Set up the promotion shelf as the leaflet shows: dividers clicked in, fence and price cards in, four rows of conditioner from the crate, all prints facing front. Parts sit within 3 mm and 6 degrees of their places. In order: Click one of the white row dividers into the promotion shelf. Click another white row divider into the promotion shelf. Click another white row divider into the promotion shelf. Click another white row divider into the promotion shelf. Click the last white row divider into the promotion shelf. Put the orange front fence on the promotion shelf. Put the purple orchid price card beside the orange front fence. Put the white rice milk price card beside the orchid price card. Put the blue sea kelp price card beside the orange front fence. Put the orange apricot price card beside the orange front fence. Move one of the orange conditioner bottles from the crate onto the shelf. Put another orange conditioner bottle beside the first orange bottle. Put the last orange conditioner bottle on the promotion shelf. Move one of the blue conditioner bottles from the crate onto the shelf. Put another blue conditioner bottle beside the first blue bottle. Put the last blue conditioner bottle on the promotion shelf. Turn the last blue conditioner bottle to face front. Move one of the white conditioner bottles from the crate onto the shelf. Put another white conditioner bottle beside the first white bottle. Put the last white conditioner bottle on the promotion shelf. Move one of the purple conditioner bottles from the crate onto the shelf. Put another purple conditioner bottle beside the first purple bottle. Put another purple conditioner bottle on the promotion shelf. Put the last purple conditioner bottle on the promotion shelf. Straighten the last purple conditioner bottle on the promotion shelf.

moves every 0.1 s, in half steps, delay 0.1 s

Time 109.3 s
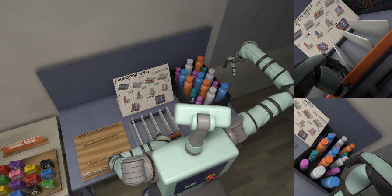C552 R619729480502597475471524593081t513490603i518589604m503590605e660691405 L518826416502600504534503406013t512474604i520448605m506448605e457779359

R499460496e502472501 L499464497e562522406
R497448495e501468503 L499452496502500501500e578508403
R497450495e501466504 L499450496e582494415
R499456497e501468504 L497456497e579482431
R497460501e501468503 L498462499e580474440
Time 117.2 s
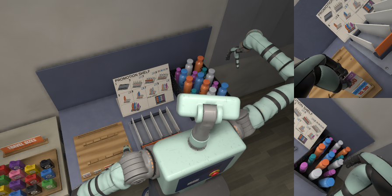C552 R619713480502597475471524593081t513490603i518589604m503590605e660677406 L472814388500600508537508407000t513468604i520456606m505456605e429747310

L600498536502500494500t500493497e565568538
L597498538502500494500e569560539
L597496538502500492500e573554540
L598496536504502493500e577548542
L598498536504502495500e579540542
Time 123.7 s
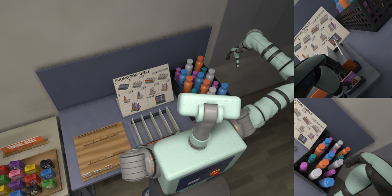C552 R619713480502597475471524593081t513490603i518589604m503590605e660677406 L549827419497599515538515408008t512473604i520452606m505451604e493763366

hold
L499488497
L499478497m500499500
L497460497
L495442496e482500503
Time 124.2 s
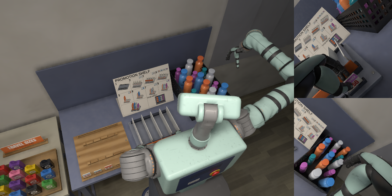C552 R619713480502597475471524593081t513490603i518589604m503590605e660677406 L549825419497599514538514408013t513473604i520448606m506448605e492763366

L480446489e469502498
L457460482e454508487
L431476472e431510478
L409490462e413506470
L394496457497500501500e400500464
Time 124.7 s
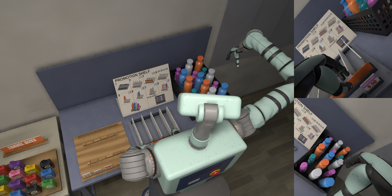C552 R619713480502597475471524593081t513490603i518589604m503590605e660677406 L540814416498599515537514408013t513473604i520448606m505448605e479765363

L387498453e395490460
L387500453e395478460
L387498453497500501500e397466460
L385498452e398456459
L387498453e402446458
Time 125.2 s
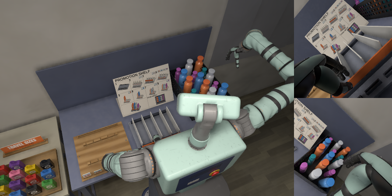C552 R619713480502597475471524593081t513490603i518589604m503590605e660677406 L510813403498599513537513408013t513473604i520448606m505448605e450760352

L387498453497500501500e409436456
L385498452e416426454
L385498452497500501500e424420455
L387498453e434418451
L387498453496498499500e443416448
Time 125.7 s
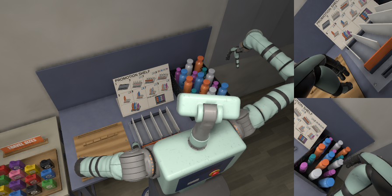C552 R619713480502597475471524593081t513490603i518589604m503590605e660677406 L479813391497599512537512408013t513473604i520448606m505448605e425741339

L389496454e453414449
L389496454497500501500e466418449
L387498453e474422450
L387498453498500499500e482428450
L389498454e489438455
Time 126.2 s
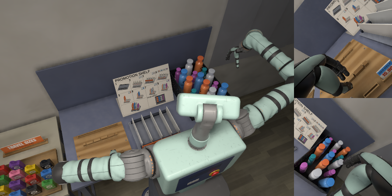C552 R619713480502597475471524593081t513490603i518589604m503590605e660677406 L447813378497600509537510408013t513473604i520448606m505448605e413718325

L389496454497500501500
L389496454
L397496456498500499500
L408498460
L430498471497500501500
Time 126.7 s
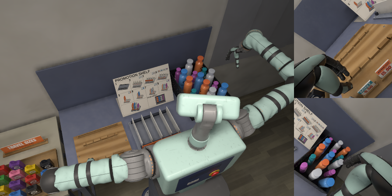C552 R619713480502597475471524593081t513490603i518589604m503590605e660677406 L417813365498600508536508407013t513473604i520448606m505448605e412704313

L454496481e501490498
Re500500500 L478496491
hold
L501500498
hold
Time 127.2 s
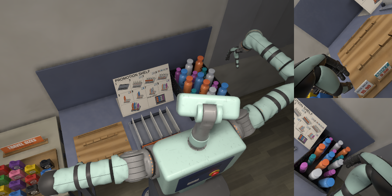C552 R619713480502597475471524593081t513490603i518589604m503590605e660677406 L405813361497600506536507407013t513473604i520448606m505448605e412703311

hold
L501506498
L501516498
L502530501
L500544500
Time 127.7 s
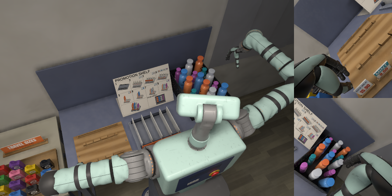C552 R619713480502597475471524593081t513490603i518589604m503590605e660677406 L405815361497600506536507407013t513473604i520448606m505448605e412704311

L500546500
L500540500e508542496
L501530498500500500500e508538494
L501522496e506524494
L501512498e505520497
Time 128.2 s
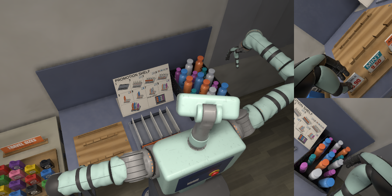C552 R619713480502597475471524593081t513490603i518589604m503590605e660677406 L405826361498600506536507407013t513473604i520448606m505448605e414716312

L501504498e503512497
Le502502494
hold
hold
hold
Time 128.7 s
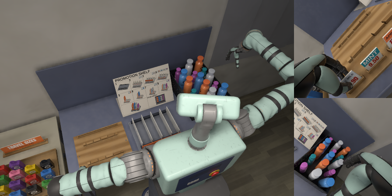C552 R619713480502597475471524593081t513490603i518589604m503590605e660677406 L405828361497600506536507407013t513473604i520448606m505448605e415718311

hold
hold
L502498501
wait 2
Li500502500m500502500
Lt500496500i500506500m500505500
hold
Li500506500m500505500
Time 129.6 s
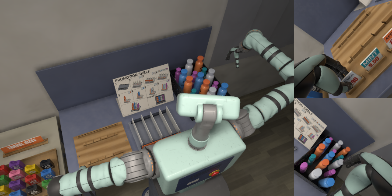C552 R619713480502597475471524593081t513490603i518589604m503590605e660677406 L405828361497600506536507407009t513472604i520451606m505451605e415718311

Lt500496501i500506500m500505500
Li500505500m500505500
Lt500496500m500504500
L501490498t500497499i499503499m500501499
L501480498t501492497i499505498m500502498
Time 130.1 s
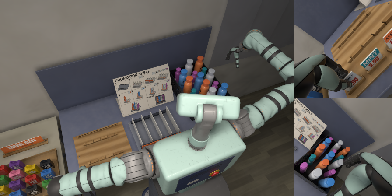C552 R619713480502597475471524593081t513490603i518589604m503590605e660677406 L405828361497600506536507407000t513469605i520456606m505456606e414718311

L500462500t501491496m500503497e497472482
L502446501t501489496i499505498m500505498e496456480
L512446502t501490497i498505498
L525454508501500498500
L546470519
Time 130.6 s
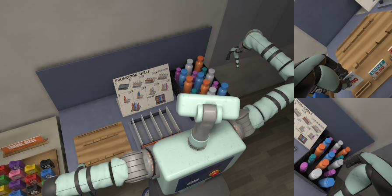C552 R619713480502597475471524593081t513490603i518589604m503590605e660677406 L407817361497600506536507407000t513468605i520457606m506456605e413709308

L567486526501500496500
L584494533
L595498537503500497500e497526528
L599498538504502495500
L599496538502502494500
